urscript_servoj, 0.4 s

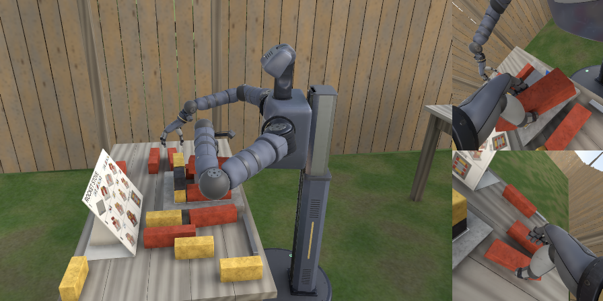R joints 70 68 -80 98 70 -47 19, 578 -345 142, 0 0 -100, 96 27 0, 72, tips 15 3 124, 21 90 126, 4 90 126, -13 91 122, -27 92 108. L joints 77 52 -72 135 99 -65 -14, 326 71 252, 0 -1 -100, 8 100 -1, 44, tips 16 -15 124, 21 -74 125, 4 -74 125, -13 -74 121, -27 -73 109. Torso joints 647. Base. Camera 199 1432 951, 5 -90 -43, -100 -5 0
servoj([1.2144, 1.1840, -1.3893, 1.7033, 1.2264, -0.8178, 0.3265]) # right
rq_move(63) # right
set_thumb([0.015, 0.003, 0.124]) # right
set_index([0.021, 0.090, 0.126]) # right
set_middle([0.004, 0.090, 0.126]) # right
set_ring([-0.013, 0.091, 0.122]) # right
set_little([-0.027, 0.092, 0.108]) # right
servoj([1.3489, 0.9064, -1.2488, 2.3550, 1.7199, -1.1330, -0.2387]) # left
rq_move(138) # left
set_thumb([0.016, -0.015, 0.124]) # left
set_index([0.021, -0.074, 0.125]) # left
set_middle([0.004, -0.074, 0.125]) # left
set_ring([-0.013, -0.074, 0.121]) # left
set_little([-0.027, -0.073, 0.109]) # left
set_torso([0.647])
set_base([0.000, 0.000, 0.0000])

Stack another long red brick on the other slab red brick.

servoj([1.1618, 1.1738, -1.4109, 1.6053, 1.2644, -0.7196, 0.2218]) # right
rq_move(64) # right
set_little([-0.028, 0.092, 0.108]) # right
servoj([1.3815, 0.7042, -1.3272, 2.3155, 1.4226, -1.1103, 0.1908]) # left
rq_move(177) # left
set_thumb([0.015, -0.047, 0.115]) # left
set_index([0.021, -0.057, 0.121]) # left
set_middle([0.005, -0.064, 0.122]) # left
set_ring([-0.012, -0.071, 0.121]) # left
set_little([-0.026, -0.071, 0.109]) # left
set_torso([0.650])
set_base([0.000, 0.000, 0.0001])
